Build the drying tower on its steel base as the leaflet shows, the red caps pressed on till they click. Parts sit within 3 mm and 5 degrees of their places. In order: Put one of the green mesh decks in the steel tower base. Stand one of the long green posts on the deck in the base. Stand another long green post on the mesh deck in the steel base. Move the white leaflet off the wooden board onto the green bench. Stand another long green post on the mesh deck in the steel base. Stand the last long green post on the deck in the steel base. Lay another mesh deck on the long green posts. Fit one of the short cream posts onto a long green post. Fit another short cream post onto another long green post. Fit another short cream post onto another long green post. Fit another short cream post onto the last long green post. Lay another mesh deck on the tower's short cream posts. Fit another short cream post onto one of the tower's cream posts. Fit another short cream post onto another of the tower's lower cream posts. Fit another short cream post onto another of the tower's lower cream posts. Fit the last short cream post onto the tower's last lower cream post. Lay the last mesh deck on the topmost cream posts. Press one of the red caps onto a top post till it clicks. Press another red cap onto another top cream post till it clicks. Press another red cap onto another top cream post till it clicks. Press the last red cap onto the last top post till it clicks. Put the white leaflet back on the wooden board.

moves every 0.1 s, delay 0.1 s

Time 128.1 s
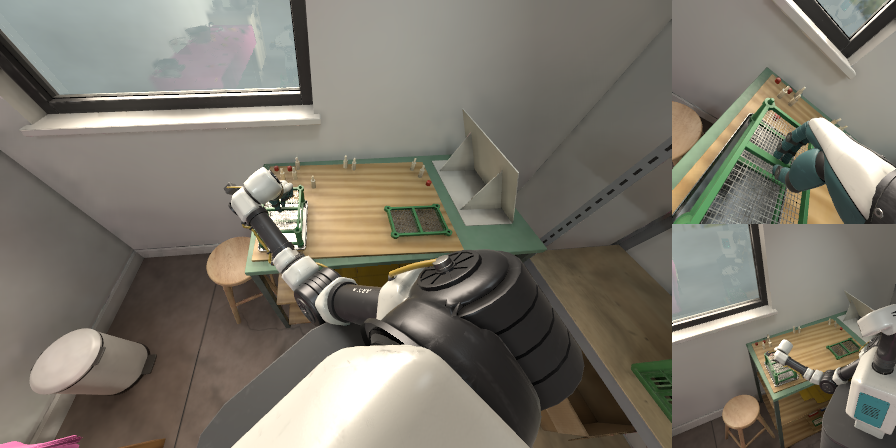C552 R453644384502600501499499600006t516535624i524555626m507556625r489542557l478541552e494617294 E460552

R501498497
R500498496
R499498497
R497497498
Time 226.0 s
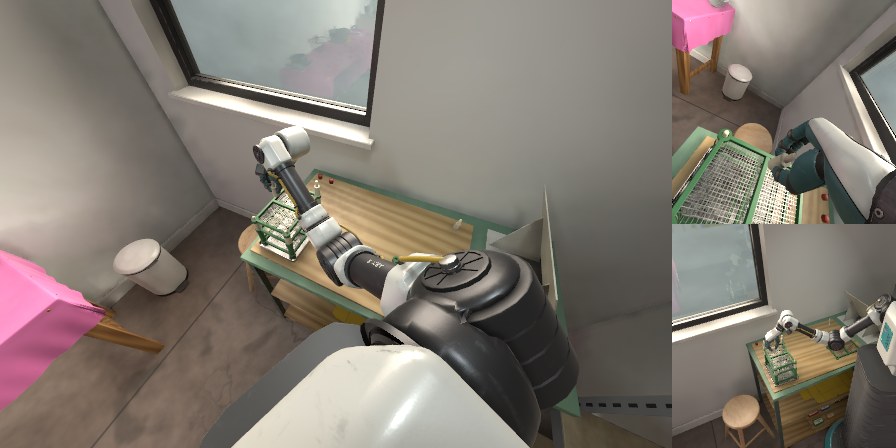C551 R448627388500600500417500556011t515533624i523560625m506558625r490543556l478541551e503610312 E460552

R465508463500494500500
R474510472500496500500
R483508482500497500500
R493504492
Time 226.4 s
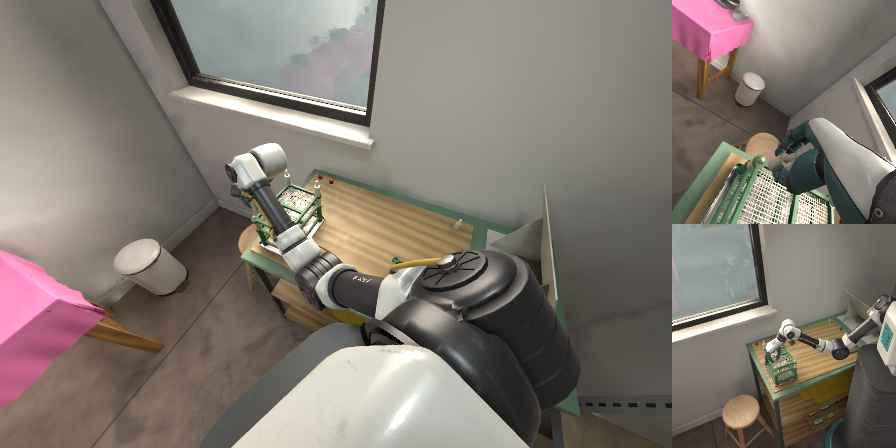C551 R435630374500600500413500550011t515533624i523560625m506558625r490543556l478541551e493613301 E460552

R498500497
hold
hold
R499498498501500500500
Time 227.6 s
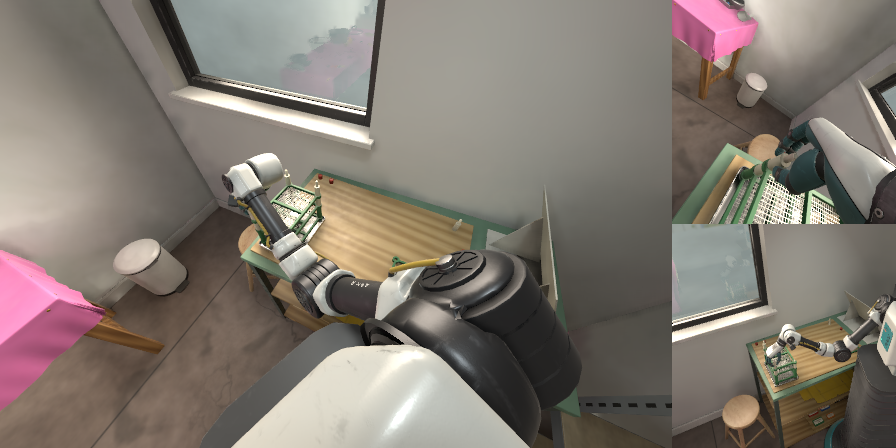C551 R433635373500600501412499548011t515533624i523560625m506558625r490543556l478541551e492614298 E460552

R500504499
R500504499
hold
hold
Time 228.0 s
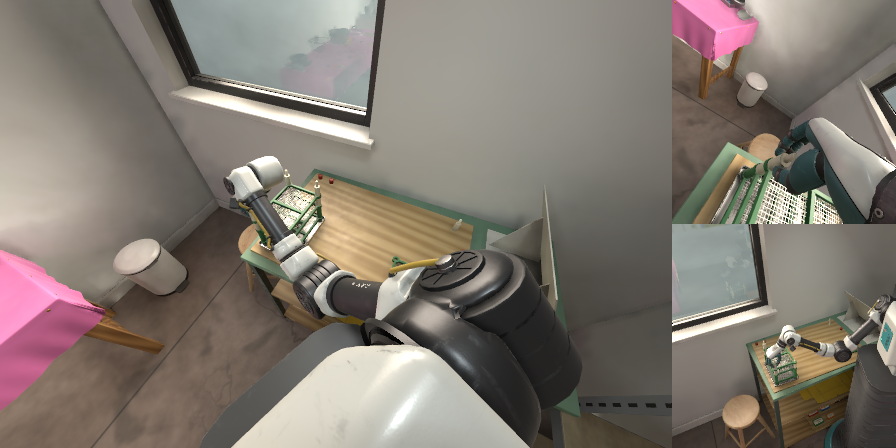C551 R433637373500600501412499548011t515533624i523560625m506558625r490543556l478541551e493614298 E460552

R500499498t499512496i499493497m500494497
R500498498t500505499i499497499m500498499
Rt500499500i500501500m500501500
R500496499m500501500
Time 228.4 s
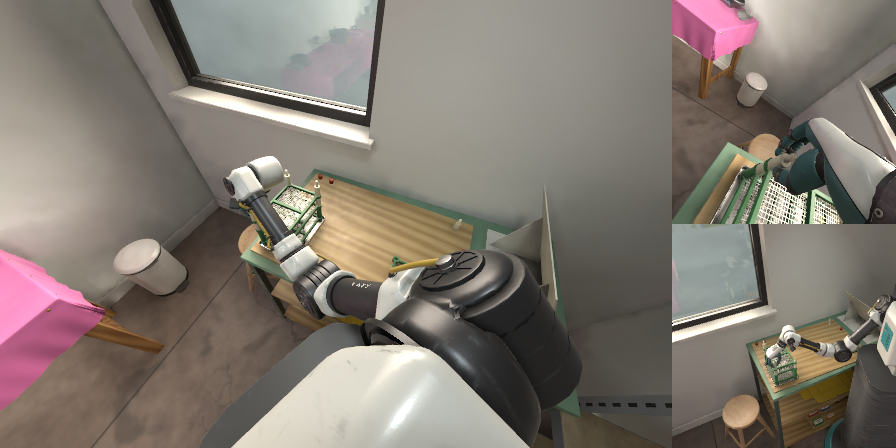C551 R433637373500600501412499548013t515532624i524560625m506559625r490543556l478541551e493614298 E460552

R500484499t500497500i500503500m500503500
R501470499501501500500t500495500i500505500m500506500r500500501
R503459499501506500500t500490500i500510500m500512500r500497503l500499504
R507456499500511500500t500493500i500508500m500509500r500498506l500499503
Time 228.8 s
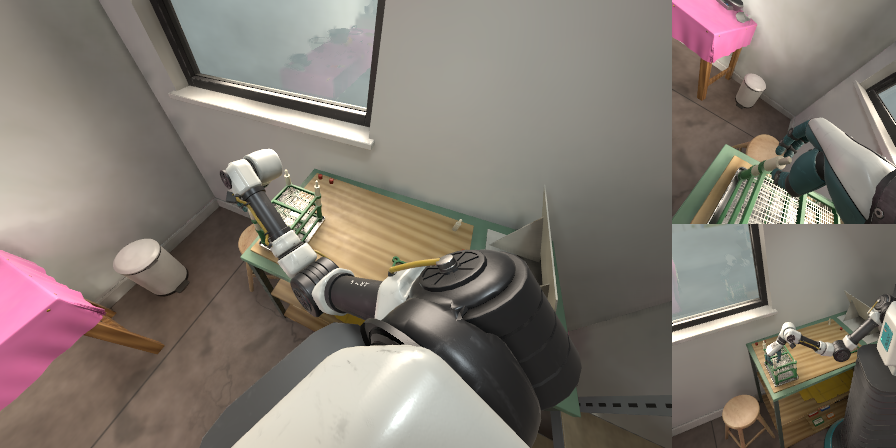C551 R433630373500600501413499549021t515528624i524565625m506564625r490542556l478541551e492613299 E460552

R511459501499516500500t500496500i500504500m501505500r500499504l501498506
R515464503500519500500i500501500r500500503l501499504
R520469504500521500500r500500502l500500503
R525472505500521500500r500500502l500500502
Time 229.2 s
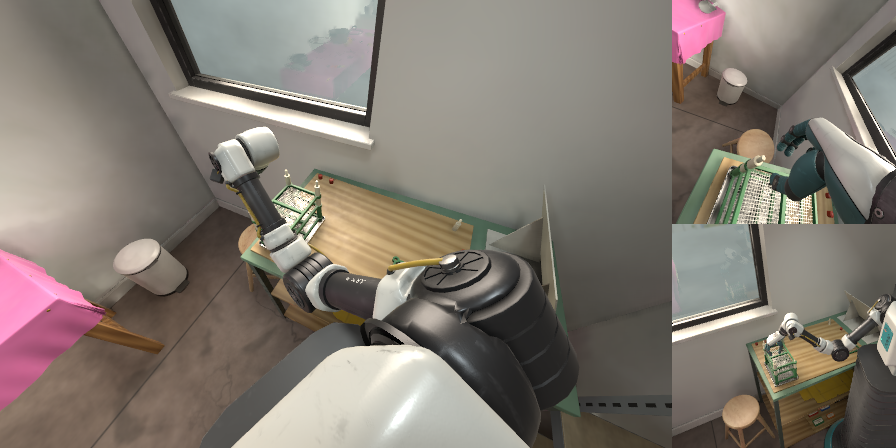C551 R438615374499600501427499568034t515522624i524571625m506571625r490541562l479539557e488610300 E460552

R529478507500521499500r500500502
R533484508500521499500r500500502
R535489509500520500500r500500502l501500501
R539493511500521500500r500500502
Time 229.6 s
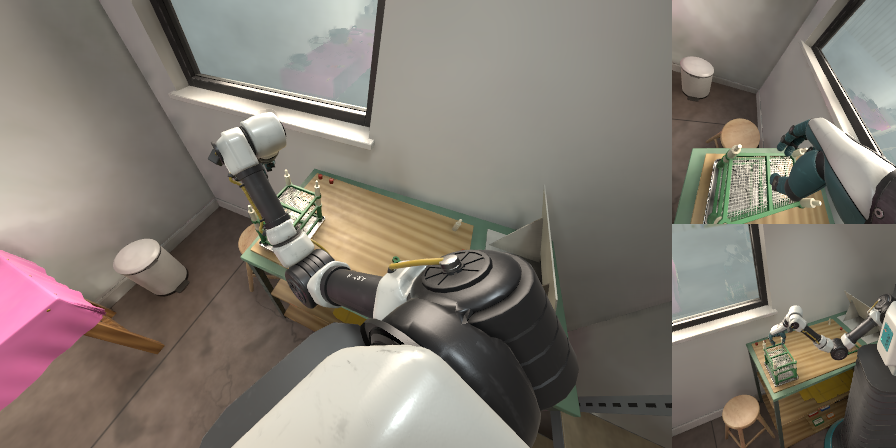C551 R450607377500600501450499586034t515522624i524571625m506571625r490540564l478539559e489609302 E460552

R541497512500521499500
R542500512500521499500
R544503512500520500500
R545506512500520500500
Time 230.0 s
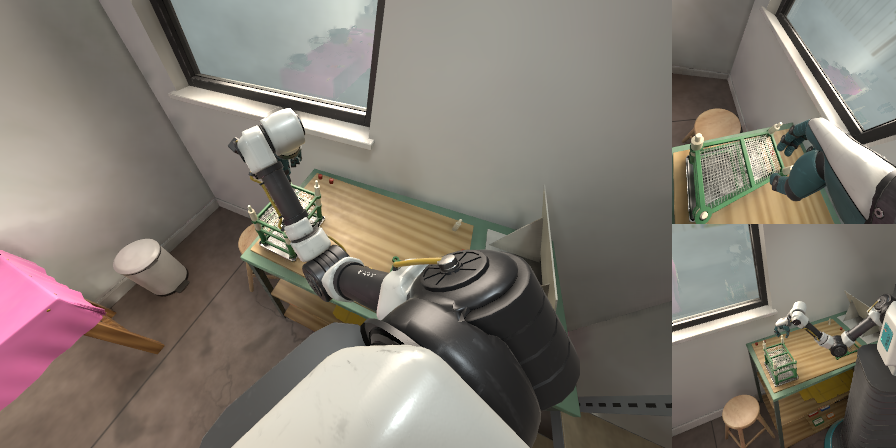C551 R467607382500600501477499597034t515522624i524571625m506571625r490540566l479539559e497612306 E460552

R546509513500521500500
R547511513500521499500
R549513514500521499500
R550514514500520500500
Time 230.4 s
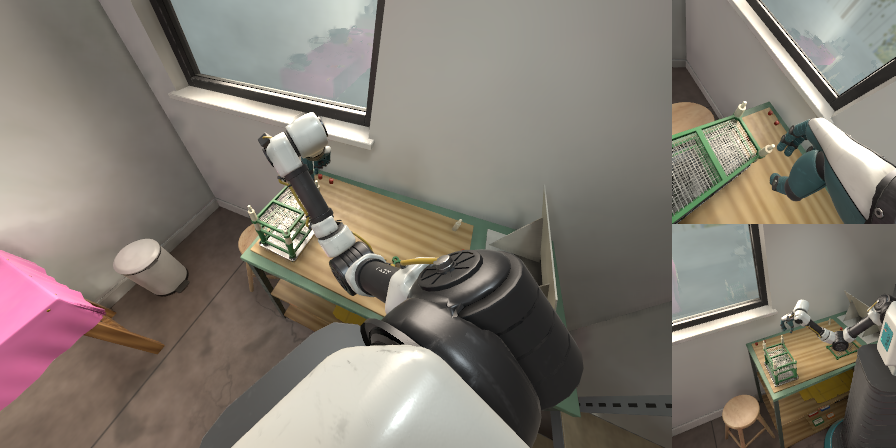C551 R486611388500600501506499600034t515522624i524571625m506571625r490540566l479539559e512615311 E460552

R552516513500520500500
R554517513500521500500
R555519512500521500500
R555520512500520500500
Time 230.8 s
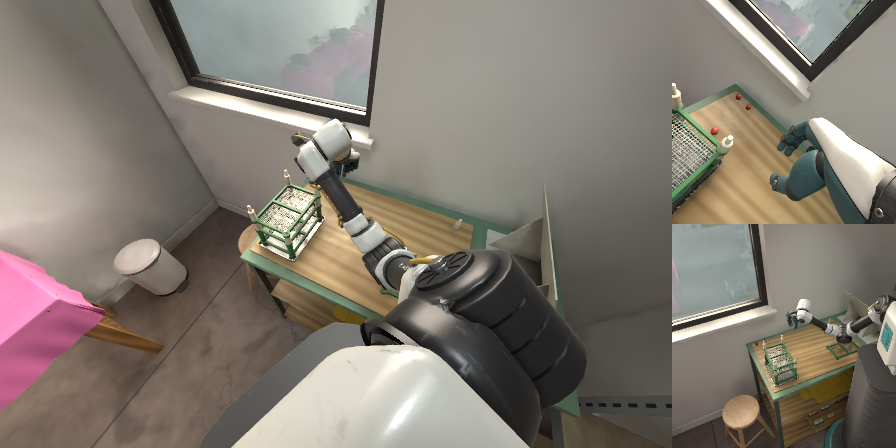C551 R507618394500600500534500594034t515522624i524571625m506571625r490540566l479539559e531616314 E460552

R554520511500519499500
R554519510500519499500
R554520508500519500500
R555520507501519500500
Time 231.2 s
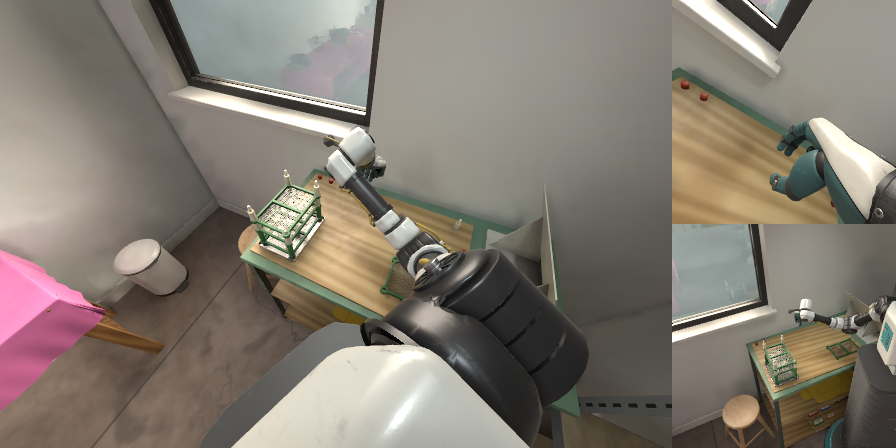C551 R529627399500600500558500581034t515522624i524571625m506571625r490540566l479539559e551612315 E460552

R555520507501518500500
R555520506500517500500
R555520504500517500500
R554520502500517499500
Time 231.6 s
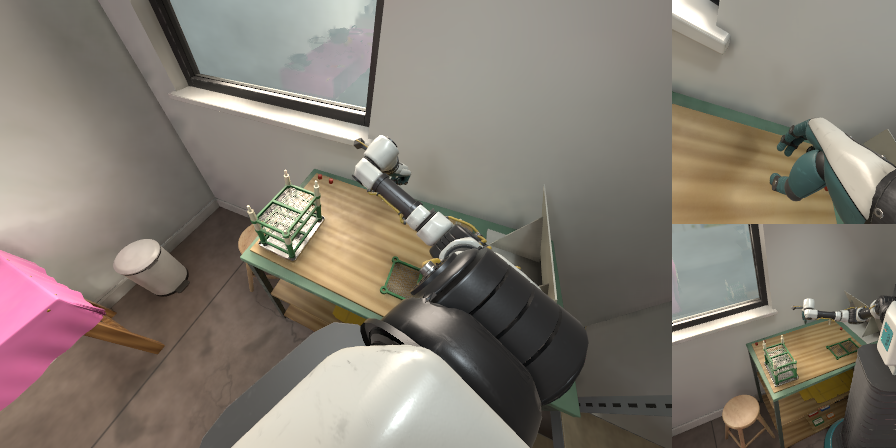C551 R551636402499600500576500565034t515522624i524571625m506571625r490540566l479539559e568604314 E460552

R555519500500516499500
R556519499500516500500
R555518497501516500500
R556518494501516500500
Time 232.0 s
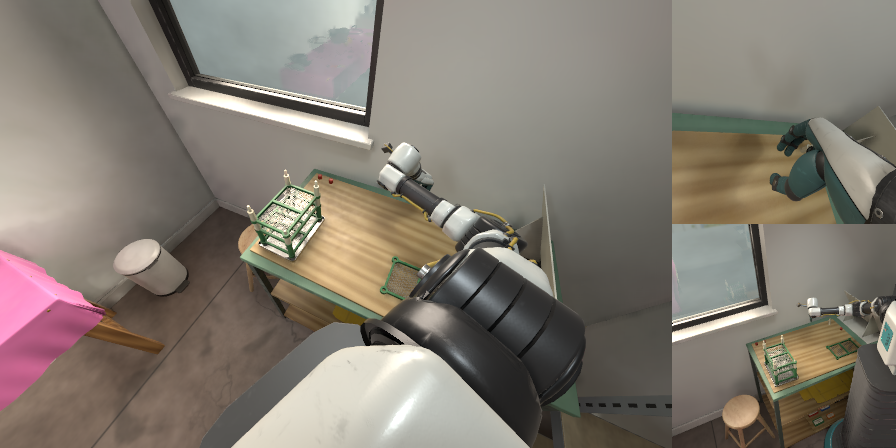C551 R574645402499600500589500545034t515522624i524571625m506571625r490540566l479539559e579596313 E460552

R556517492500515499500
R556516490500515499500
R554515487500515500500
R554514485500515500500
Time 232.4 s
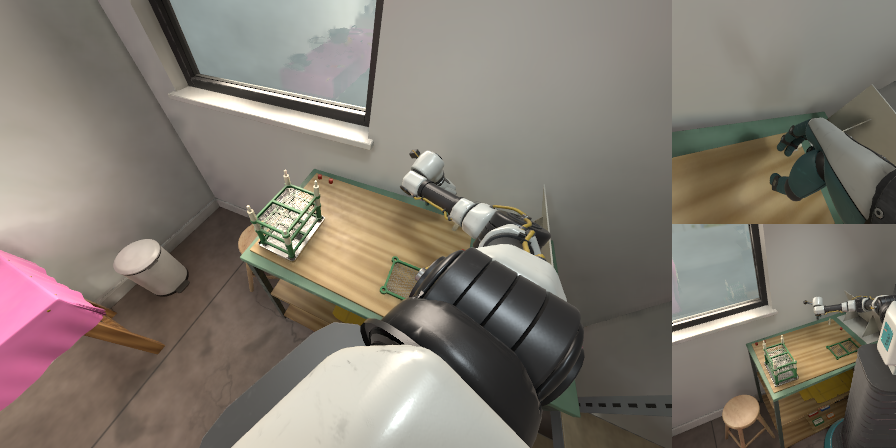C551 R596653399500600500597500525034t515522624i524571625m506571625r490540566l479539559e585590312 E460552

R553514482500515500500
R549515480500514499500
R538513482500510499500
R526511486500506499500
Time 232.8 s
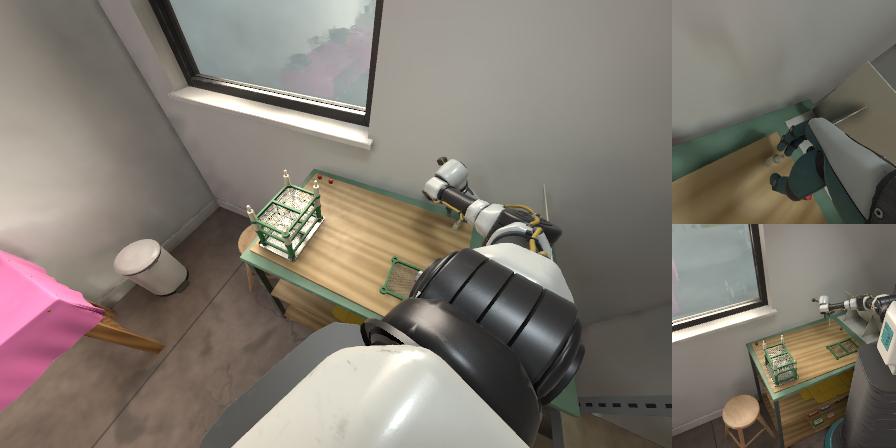C551 R617660392500600500600500505034t515522624i524571625m506571625r490540566l479539559e587587311 E460552

R512506491
hold
R499497498
R499497499
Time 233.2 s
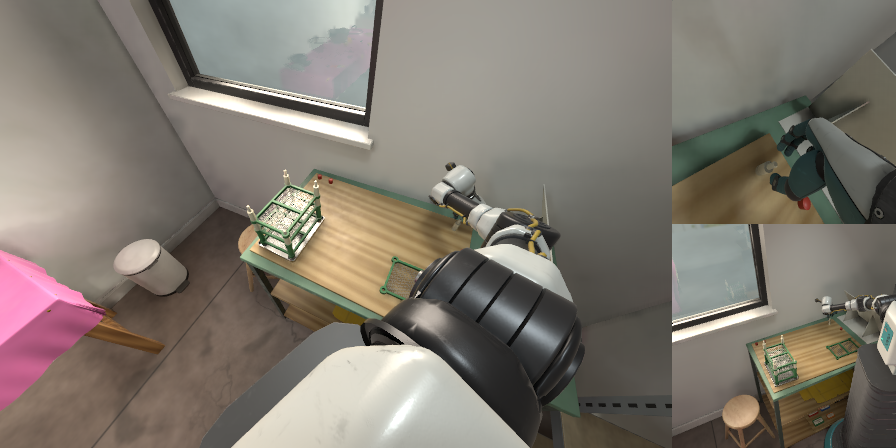C551 R623663389500600500600500502034t515522624i524571625m506571625r490540566l479539559e587589310 E460552

hold
hold
R499509499
R498522499
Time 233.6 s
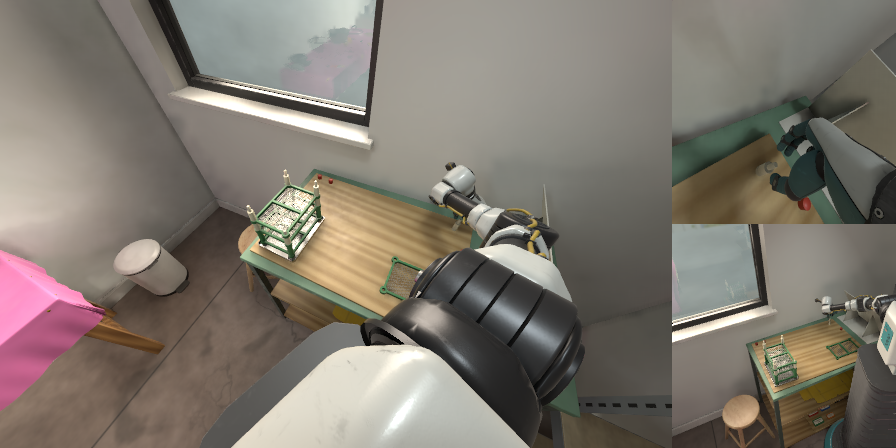C551 R623663390500600500600500502034t515522624i524571625m506571625r490540566l479539559e587589310 E460552

R496530498500501501500t501505499i500498499m500498499
R496527498t500504500i500496500m500495500
R497519498t500504500
R497509498t500503501m500496501
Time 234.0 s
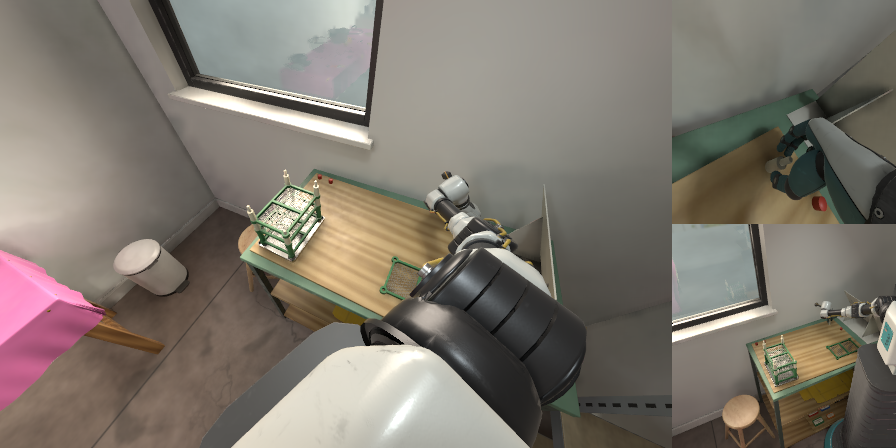C551 R622675390499600500600501501027t515526624i524568625m506568625r490540566l479539559e576598314 E460552

R498501498t500503500i500496500m500495500
Rt500504500i500496500m500495500
R499497497t500504500i500496500m500494500
Rt500504500i500496500m500495500
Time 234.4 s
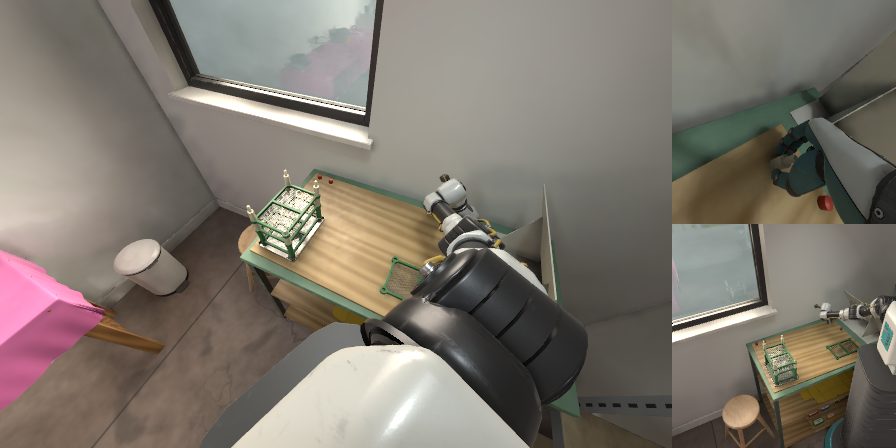C551 R622676390499600500600501501019t515529624i524564625m506562625r490540566l479539559e571600316 E460552

Rt500504500i500496500m500499500
Rt500499500i500496500
Ri500495500
Rt500501500i500499500m500498499
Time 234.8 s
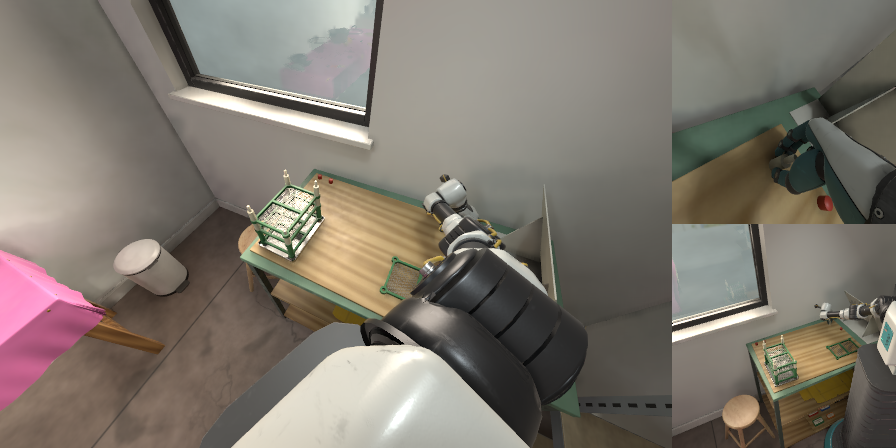C551 R622676390499600500600501501015t515530625i524560625m507561626r490540566l479539559e572600316 E460552

Rt501510498i499499499m500496498
Rt501516495i499497498m499493497r500500497l500500497
Rt501514496i499496498
R497496497i499494498r500500497
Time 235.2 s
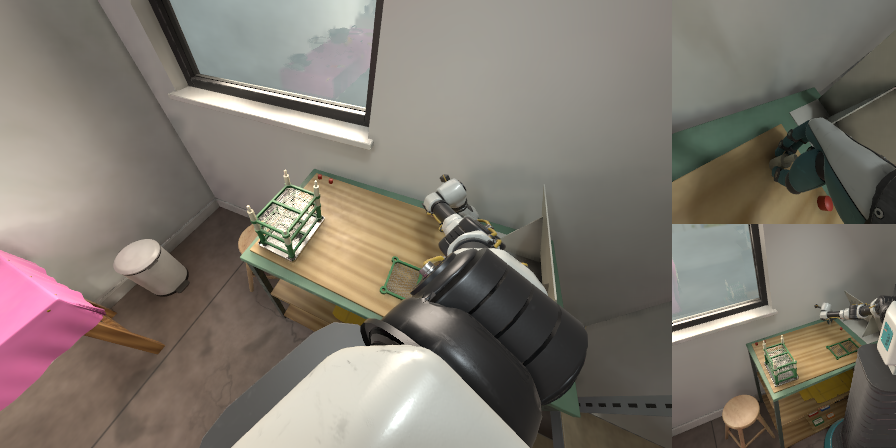C551 R622677390499600500600501501012t516533624i524560625m506560625r490540564l479539558e572600316 E460552

Rm500493497r500500497l501500498
Rl501501498
Rm500492497r500500497l501501498
Rt500512496i499493498r500500497l500500498
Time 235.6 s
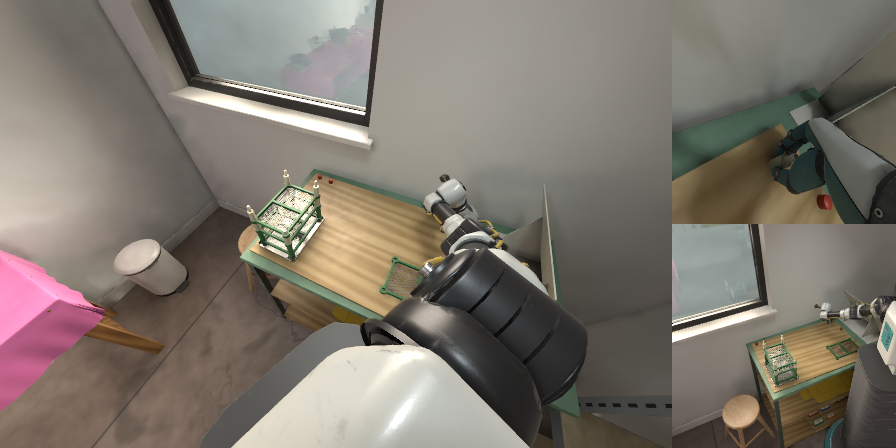C551 R622676390499600500600501501012t516533624i523560625m506560625r490540561l479540555e572600315 E460552

Rt500513496l500500498
R497494499r500501497l500500498
R494488500t500514496l500501498
R485483503500496500500
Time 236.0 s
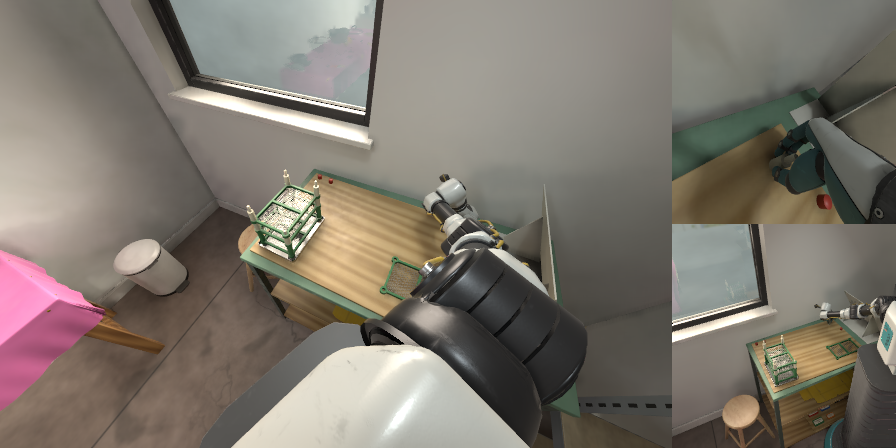C551 R622676390499600500600501501012t515533624i524559625m506560625r490541558l479540553e573600315 E460552

R473484508500489500500r499501499l500501499
R461486512500484500500t501515495m500492496l500501499
R451487514500481500500t501516495i499493498m500491496r500501499
R445486515500479500500r500502499
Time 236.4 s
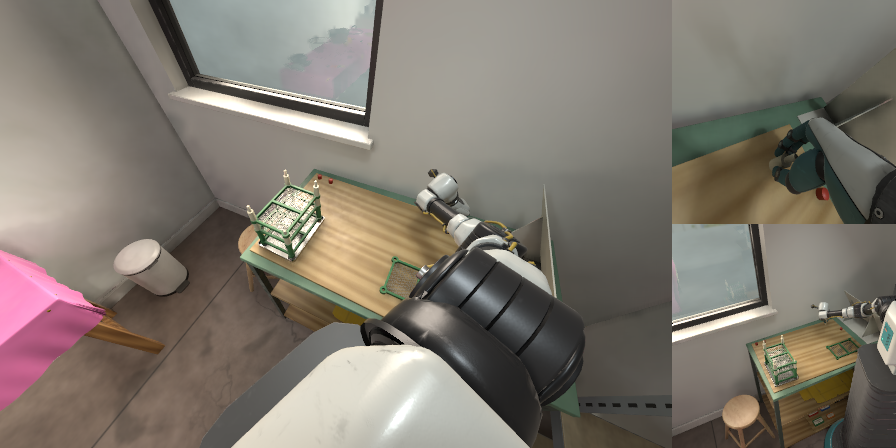C551 R610670394500600500599500517012t515533624i524559625m506560625r490542556l478542551e579598311 E460552

R441487514500479500500i499492497
R441487512500479500500
R442487508500479501500
R442486504500479501500
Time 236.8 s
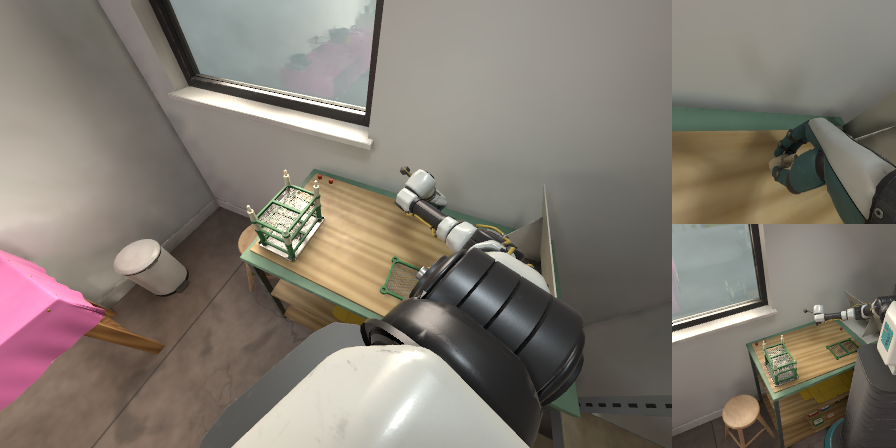C551 R587665400500600500589500545012t515533624i524559625m507560625r490543556l478542551e578601309 E460552

R442486500500479500500
R443486497500479500500
R444486494500479501500
R445485490500479501500
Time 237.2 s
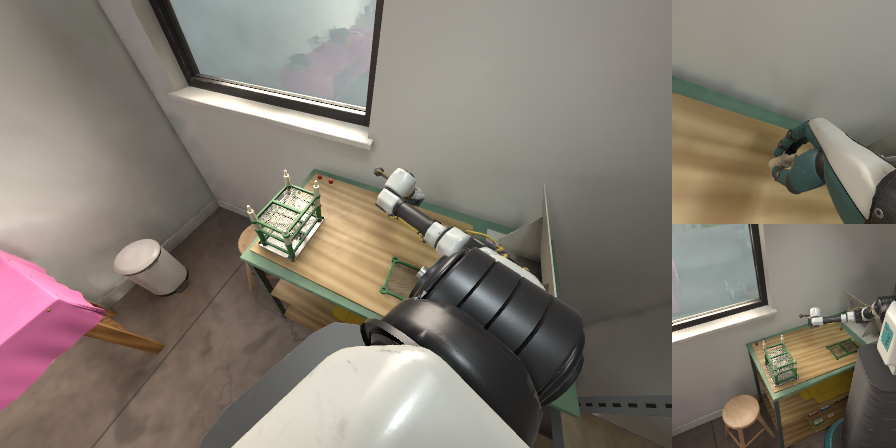C551 R565660400500600500572500569012t515533624i524559625m507560625r490543556l478542551e576604307 E460552

R446485487500479500500
R448485484500479500500
R448484482500479500500
R449484480500479500500
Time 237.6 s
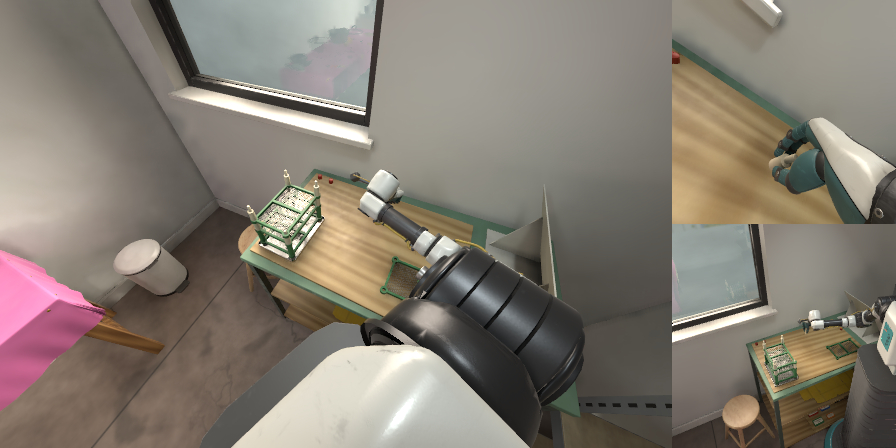C551 R543655395500600500549499587012t515533624i524559625m507560625r490543556l478542551e573609303 E460552

R449484479500479501500
R451484478499479501500
R451484477499479500500
R451483477500479500500
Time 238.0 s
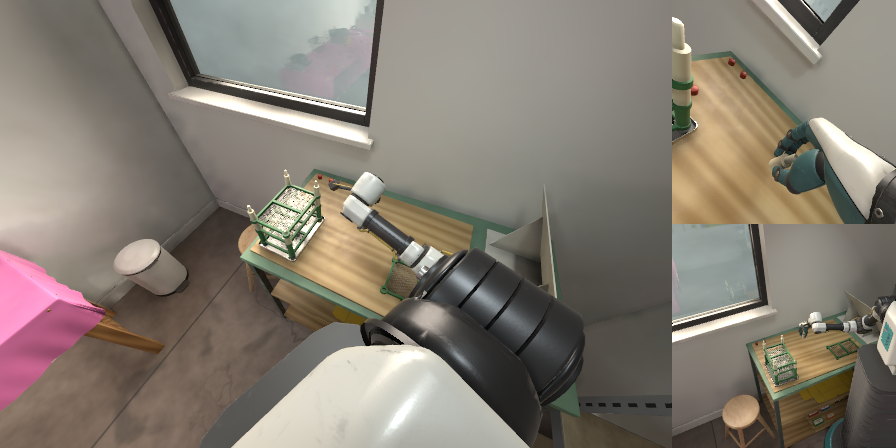C551 R523649387500600500522500598012t515533624i524559625m507560625r490543556l478542551e567616299 E460552

R452484477500479501500
R452484476500479501500
R453484476500479500500
R454484476500479500500
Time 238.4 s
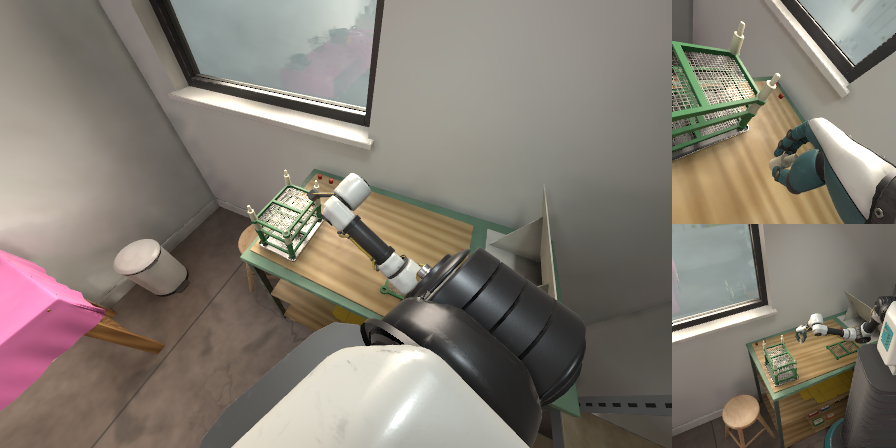C551 R504643378500600500493500600012t515533624i524559625m507560625r490543556l478542551e554623294 E460552

R454485477500479500500
R455485477500479500500
R456485478500479500500
R457486479499479500500
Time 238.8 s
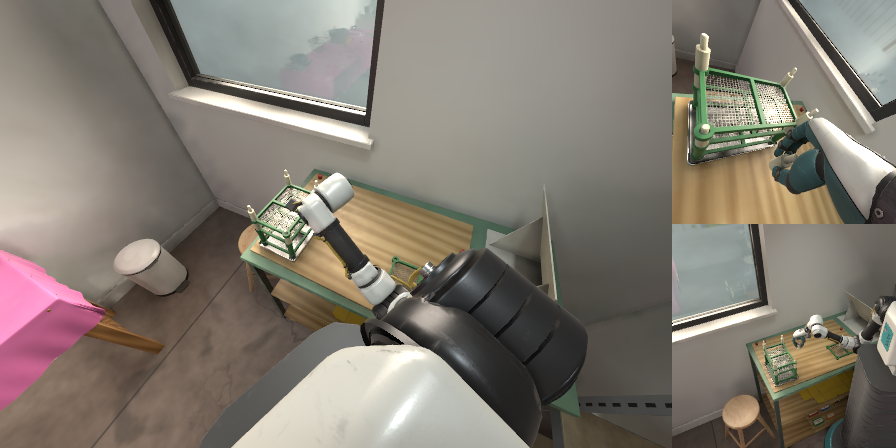C551 R486637369500600501464499593012t515533624i524559625m507560625r490543556l478542551e536628289 E460552

R459487480499479500500
R461489482500479500500
R464490483500479500500
R467492485500483501500
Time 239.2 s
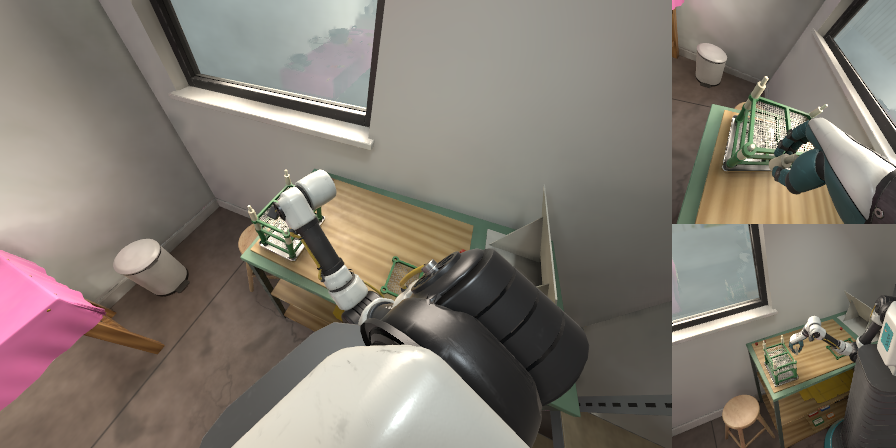C551 R470632361500600500439500579012t515533624i524559625m507560625r490543556l478542551e519628286 E460552

R473496488500489501500
R481499492500495500500
R491499495t502517495i498493498
hold
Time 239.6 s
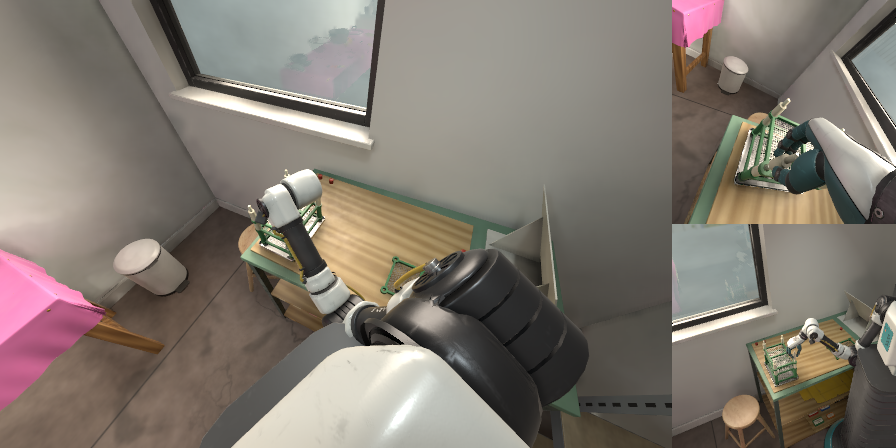C551 R461631358500600500428500569012t515533624i524559625m507560625r490543556l478542551e508627283 E460552

hold
hold
R500498499
hold
R500499500
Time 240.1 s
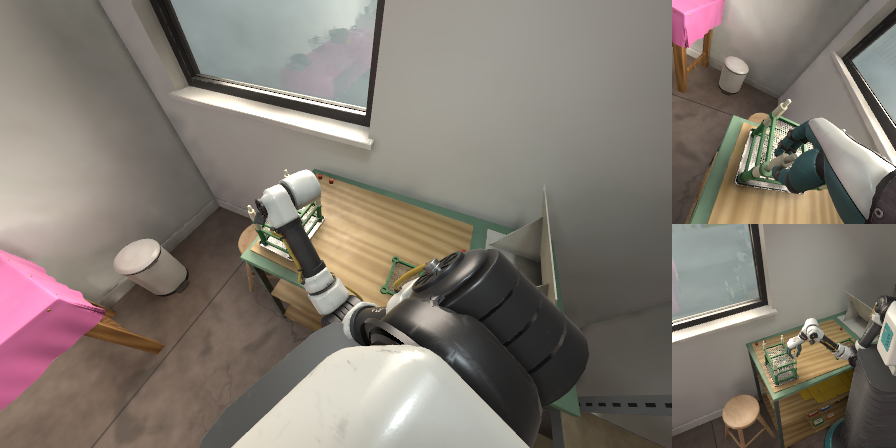C551 R461631357500600500428500570012t516533624i524559625m507560625r490543556l478542551e507627283 E460552

hold
hold
R500499499
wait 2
R500500499499500500500
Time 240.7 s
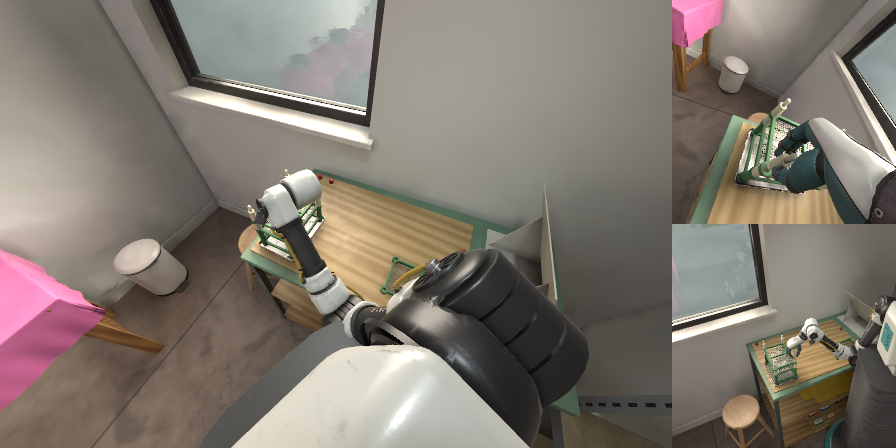C551 R461632358500600500428500570012t516533624i524559625m507560625r490543556l478542551e508627283 E460552

R500501499
R500502498498500501500
R500503498497500501500
R500503498
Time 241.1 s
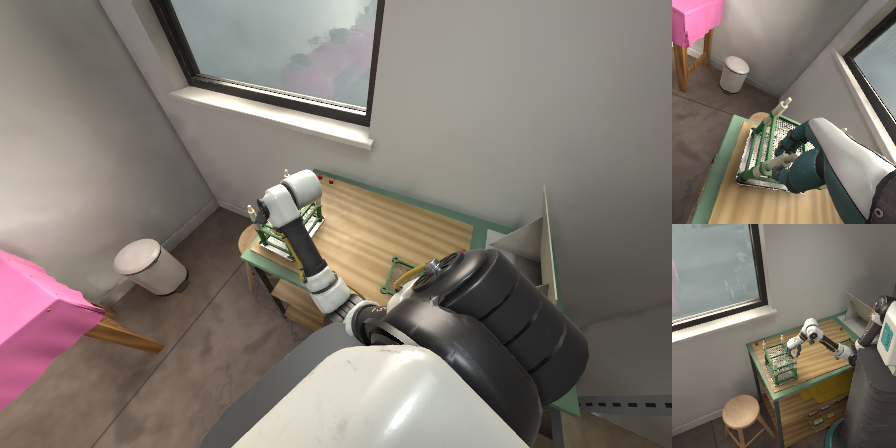C551 R461632358499600499428501570012t516533624i524559625m507560625r490543556l478542551e509627284 E460552

R500503499
R500504499
R500504499500500500500
R500504498
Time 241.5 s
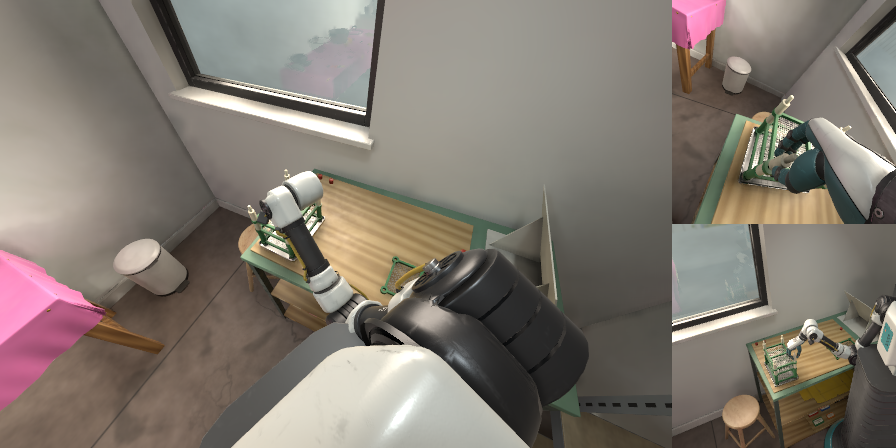C551 R461634358499600497428502570012t516533624i524559625m507560625r490543556l478542551e510627284 E460552

R499504499
R499504499
R499504499
R500503498
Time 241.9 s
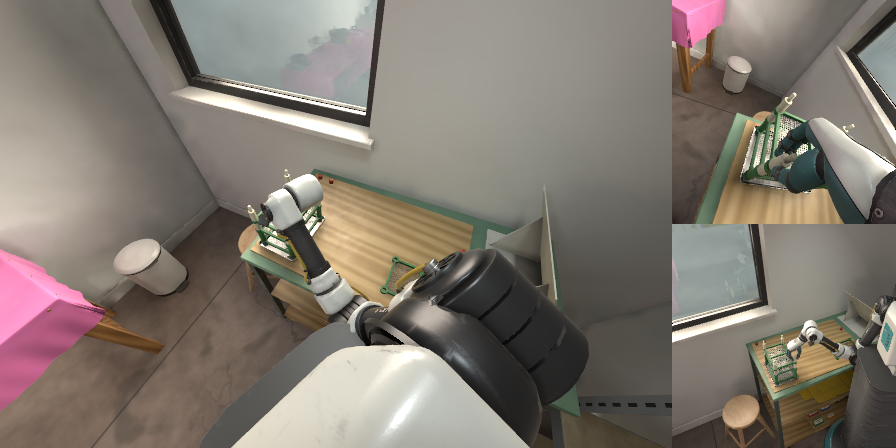C551 R461637358499600496428502570012t516533624i524559625m507560625r490543556l478542551e511628283 E460552

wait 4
R500499499t500508497i499496498m500495498
R500498499t500501500i500499500m500499500
Rt500498500i500502500m500502500
R499496499t500499500
